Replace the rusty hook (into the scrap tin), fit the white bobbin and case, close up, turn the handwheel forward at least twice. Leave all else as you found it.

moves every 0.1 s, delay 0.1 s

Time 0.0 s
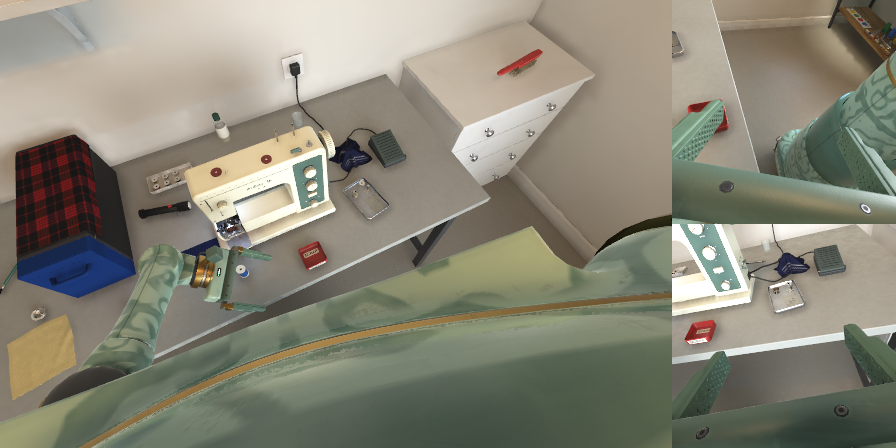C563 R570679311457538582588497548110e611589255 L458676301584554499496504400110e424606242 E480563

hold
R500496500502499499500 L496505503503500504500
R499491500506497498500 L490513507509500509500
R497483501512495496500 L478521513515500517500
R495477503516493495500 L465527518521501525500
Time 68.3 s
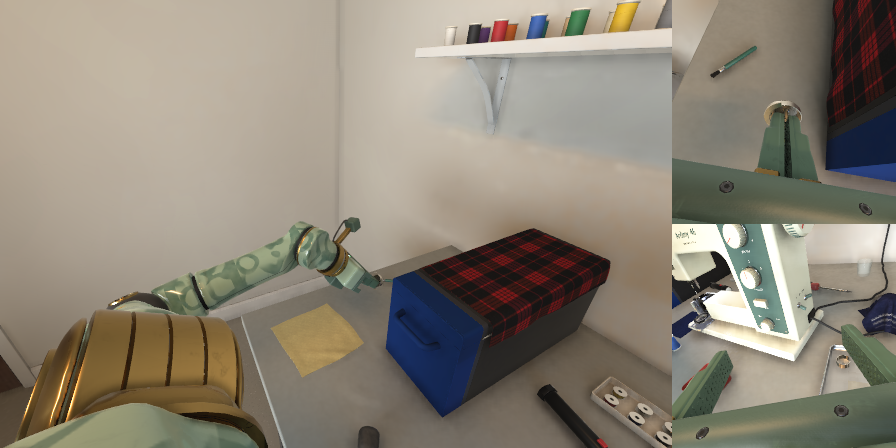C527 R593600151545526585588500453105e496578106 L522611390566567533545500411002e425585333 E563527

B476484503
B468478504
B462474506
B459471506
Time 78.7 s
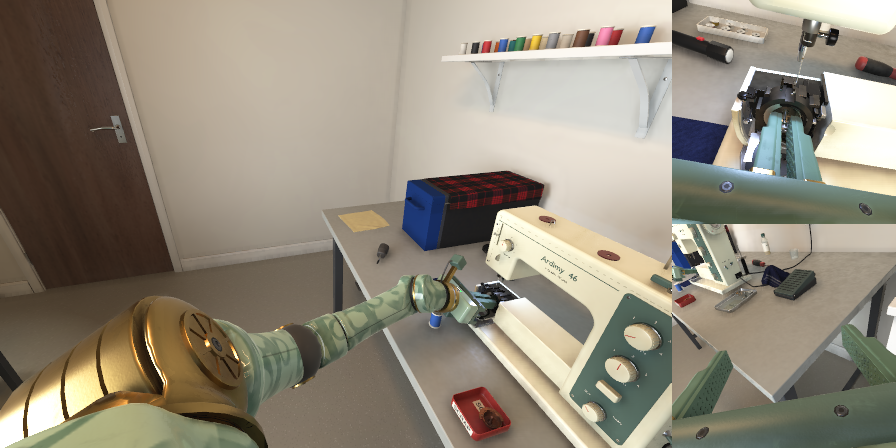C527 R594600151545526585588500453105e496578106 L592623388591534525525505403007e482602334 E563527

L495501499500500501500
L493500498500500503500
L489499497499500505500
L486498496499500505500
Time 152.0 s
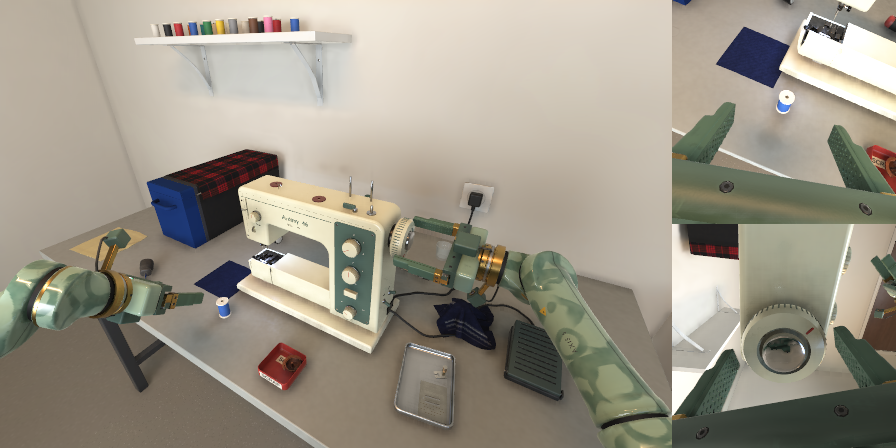C529 R532577370415500553450531419092e576585270 L423602363525564572594500467090e372579263 E519529

R500500499458500525500
R500500500457500526500
R500499500457500527500
R500499499457500527500
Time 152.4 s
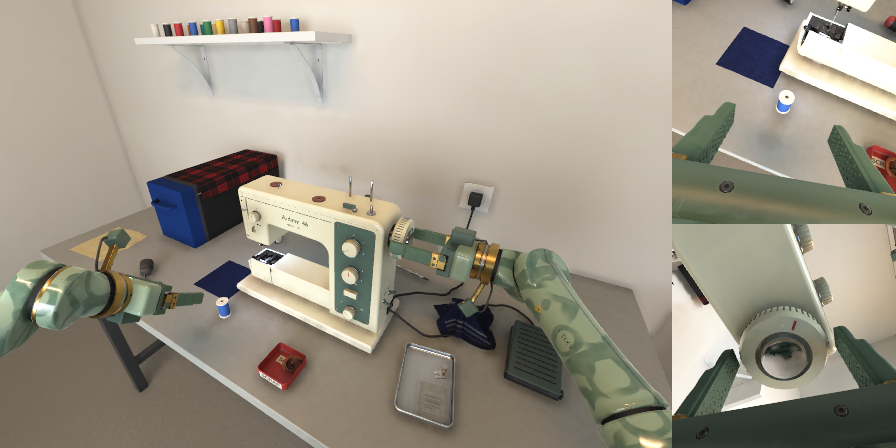C529 R530577371415500553449470419092e577584270 L423602363525564572594500467090e371579263 E519529

R501499499456500526500e510495500
R500499499456500526500
R501500499457500527500
R500499499458500526500
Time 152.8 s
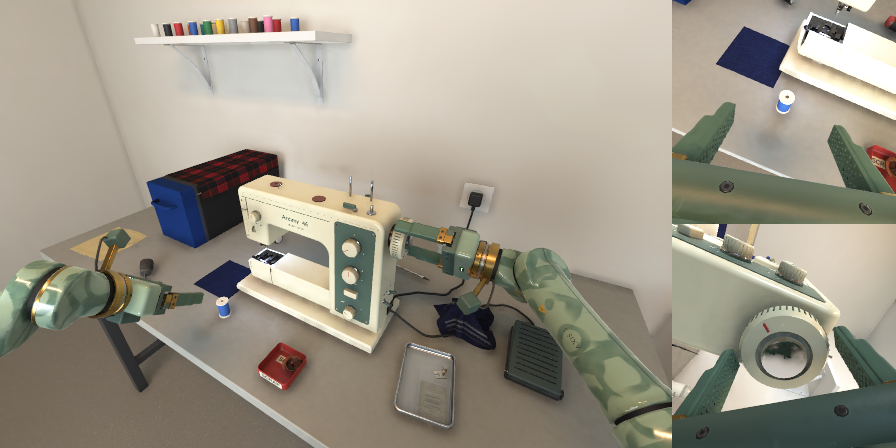C529 R531576371415500553473414457092e580582270 L423602363525564572594500467090e372579263 E519529

R500500499457500526500
R500499500456500527500
R500500500457500527500
R500499500458500526500e501499500
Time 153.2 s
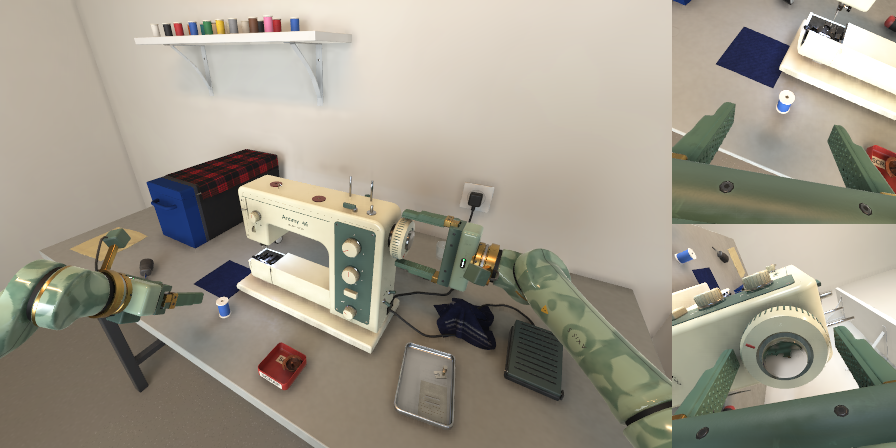C529 R530576371416500554511402517092e582581270 L423602363525564572594500467090e371579263 E519529

R500499499457500526500
R500499499459500525500e499501500
R501499499474500516500
R500500499490500506500
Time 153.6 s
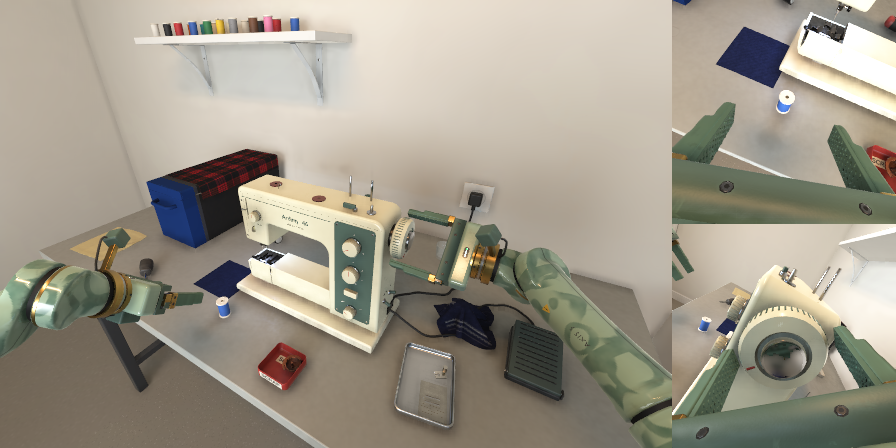C529 R531576371416500554542438566092e583580270 L423602363525564572594500467090e371579263 E519529

hold
R500499500500500500460
R500500499501500500460
R499500499501500500460
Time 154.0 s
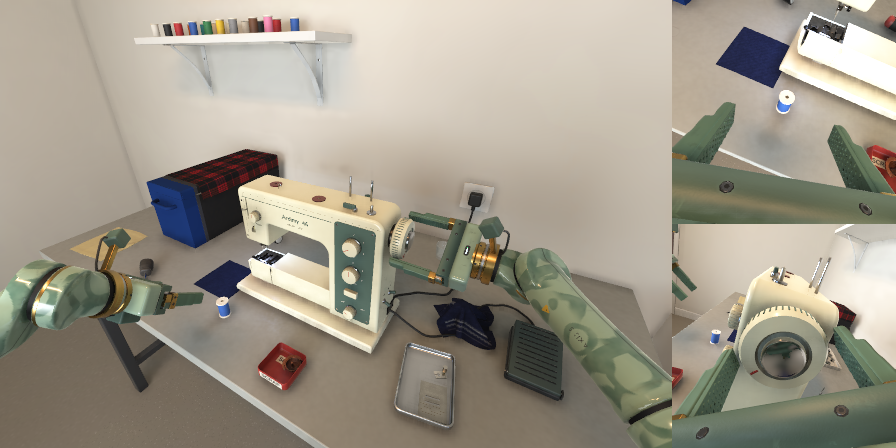C529 R531576371416500554545447572090e583580270 L423602363525564572594500467090e371579263 E519529

R500499500500500500490
R500499500503500498490
R500499500520500488490
R500499500538500477500
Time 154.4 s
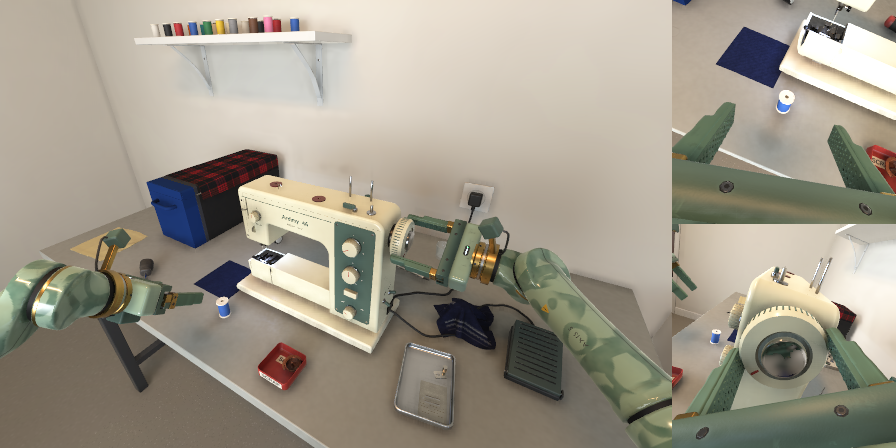C529 R531576371415500553545445571078e583580270 L423602363525564572594500467090e372579263 E519529

R500499500547500472500
R500499499548500471500
R500499499549500470500
R500499499548500470500
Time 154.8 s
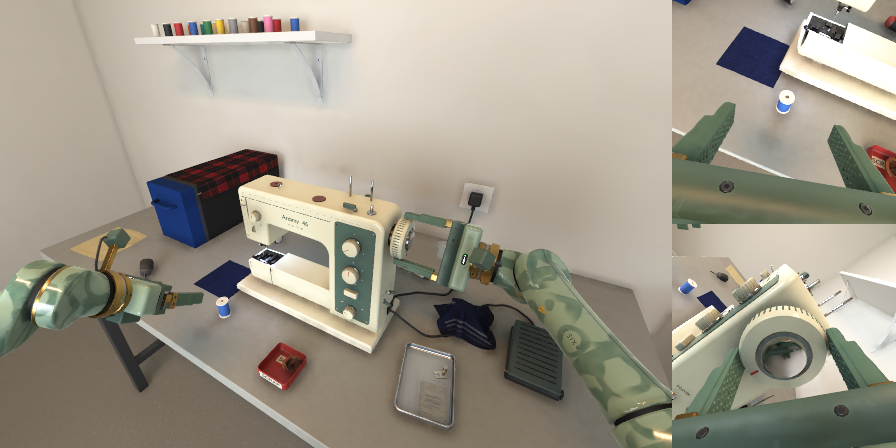C529 R531576371415499553515404524078e579583270 L423602363525564572594500467090e372579263 E519529

R500499500548500470500
R500499500548500470500
R500499500548501470500
R500499500548501470500e497502500
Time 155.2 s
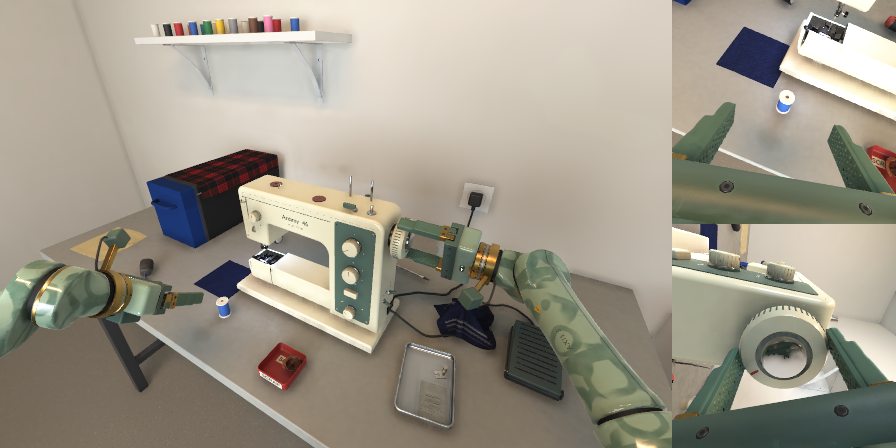C529 R531576371415499553474414457078e575584270 L423602363525564572594500467090e372579263 E519529

R500499500548501470500
R500500500549501469500
R500500500549501470500
R500500500548501470500
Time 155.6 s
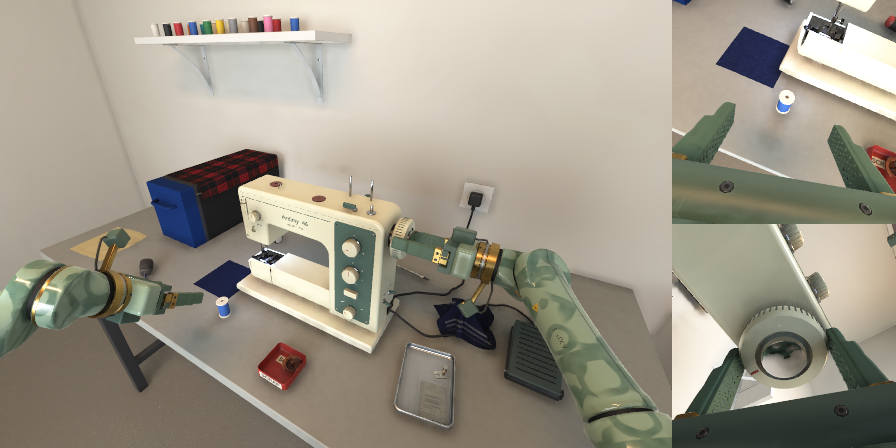C529 R530576371415499552449478417078e573585270 L423602363525564572594500467090e371579263 E519529

R500500500549501470500
R500499500548501471500
R500499500548501471500
R500499500549501471500
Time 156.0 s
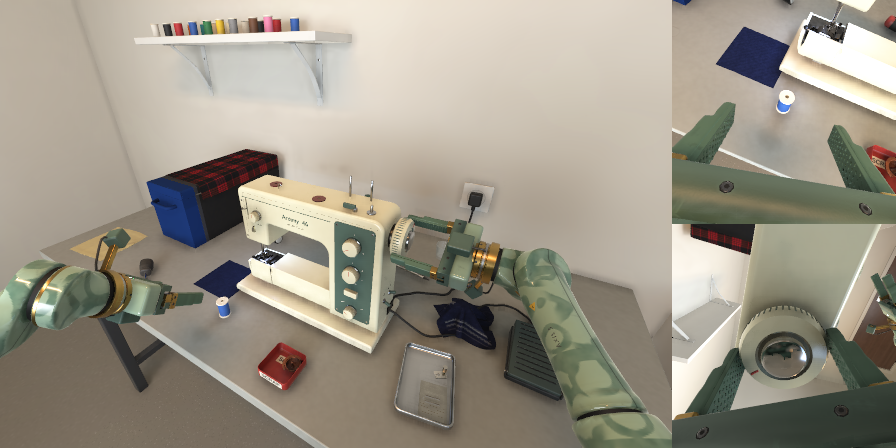C529 R530576371415500552457556429078e570586271 L423602363525564572594500467090e372579263 E519529

R500499500549501471500
R500499500548501471500
R500499500549501470500
R500499500546501472500
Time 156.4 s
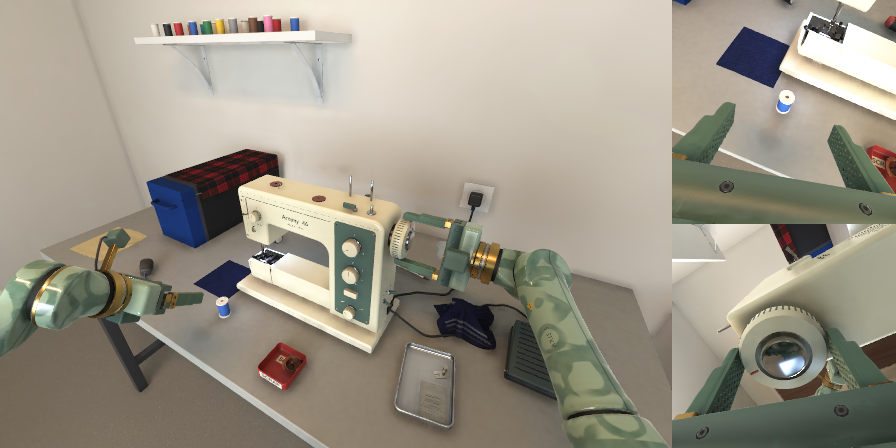C529 R530576371415500553492599486078e567587271 L423602363525564572594500467090e372579263 E519529

R500499500530500482500
hold
hold
R500499500500501499500
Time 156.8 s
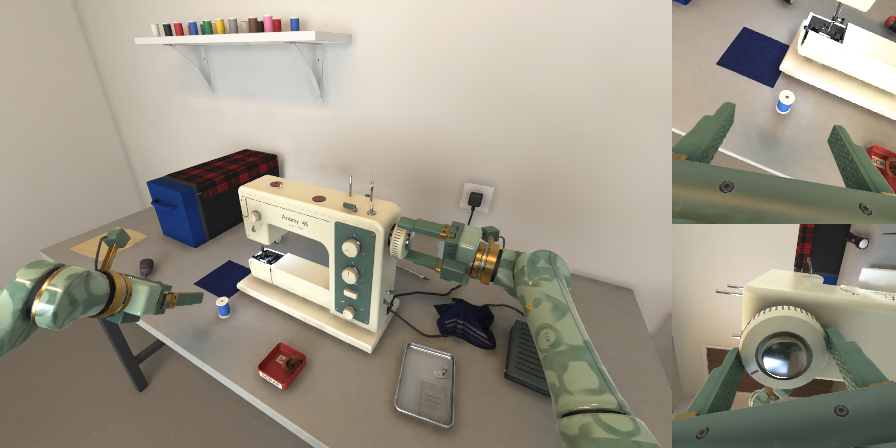C529 R530576371415500553518594529078e566587271 L423602363525564572594500467090e372579263 E519529

hold
hold
R500499500500500500513
hold
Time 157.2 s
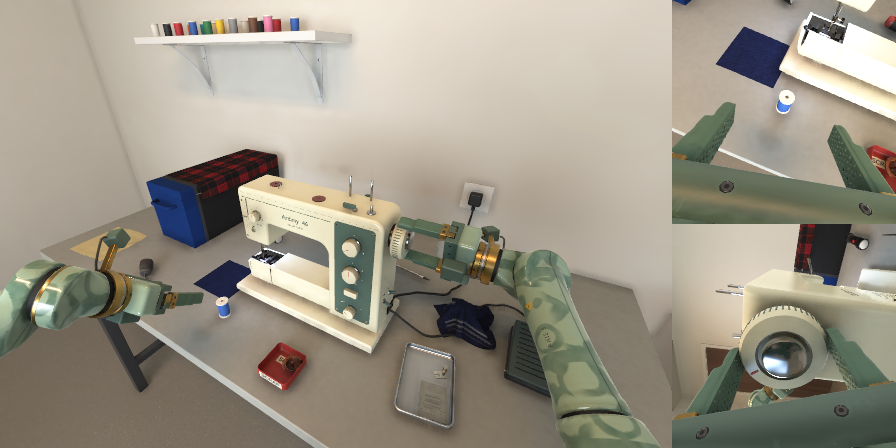C529 R530576371415500553518594530078e566587271 L423602363525564572594500467090e371579263 E519529

hold
hold
R500500499496501502500
R500500500480501511500
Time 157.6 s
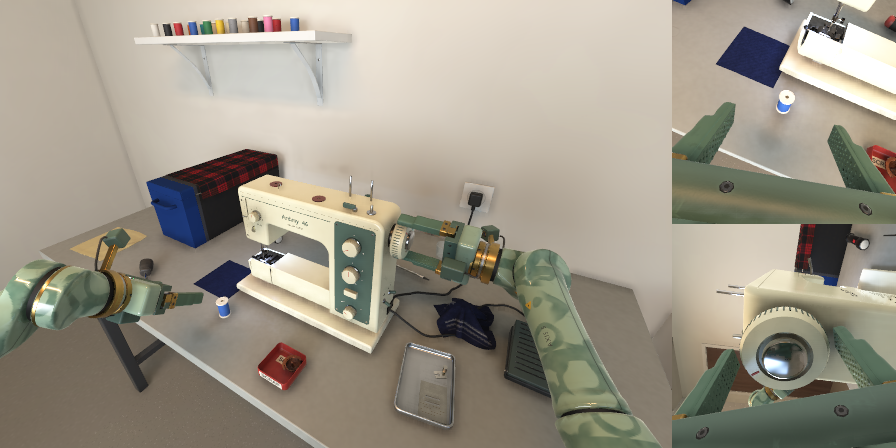C529 R530576371415500553518594530091e566587271 L423602363525564572594500467090e372579263 E519529

R500500500463500522500e508499499
R501499499454500528500
R501500499452500530500
R500499499451500530500
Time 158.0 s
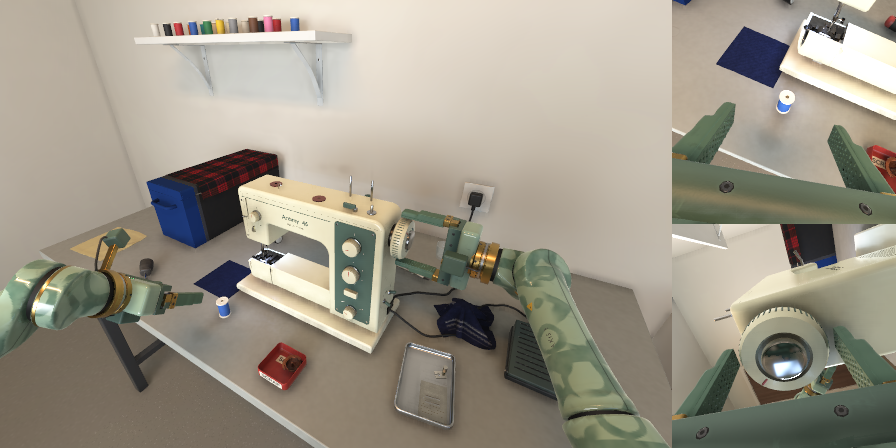C529 R530576371415500553492599487091e568587270 L423602363525564572594500467090e372579263 E519529

R500499500451500530500
R500499499451500530500
R500500499452500530500
R500499499452499529500
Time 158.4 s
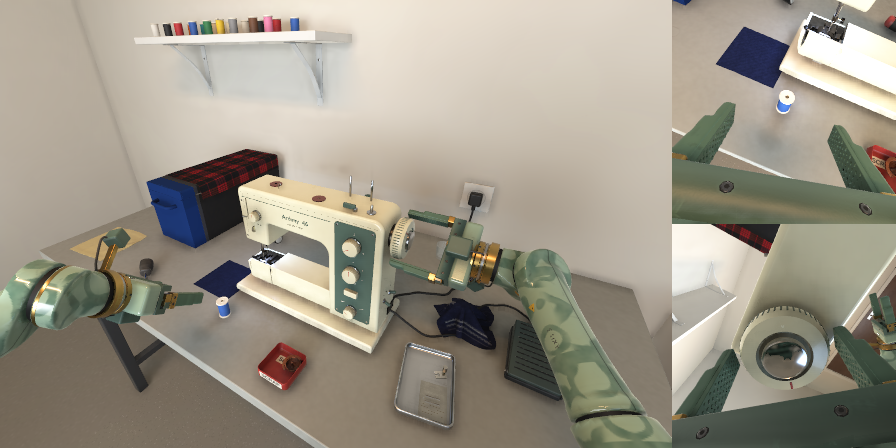C529 R530576371416500553456555430091e570586270 L423602363525564572594500467090e371579263 E519529

R500499500451499530500
R500499500451500530500
R500500499451500529500
R500499499451500529500e510496499
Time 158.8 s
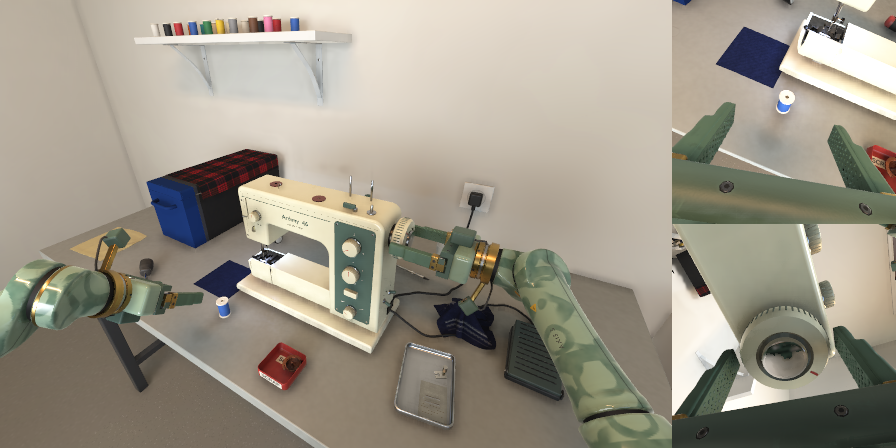C529 R530576371415500553448478417091e572585270 L423602363525564572594500467090e371579263 E519529

R500499499451500530500
R500499499451500530500
R500500499452500530500
R500499499452500530500
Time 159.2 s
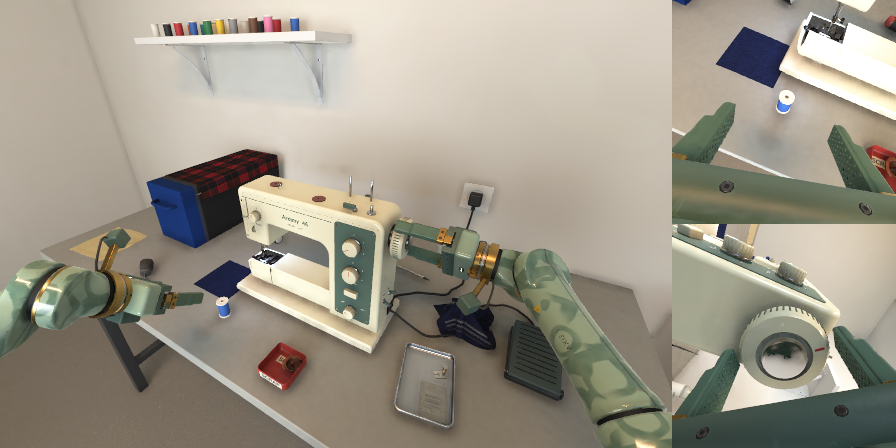C529 R530576371415500553473413458091e576584270 L423602363525564572594500467090e371579263 E519529

R501499499452500529500
R501499500451500530500
R500500499451500530500e510493500
R500500499451500530500
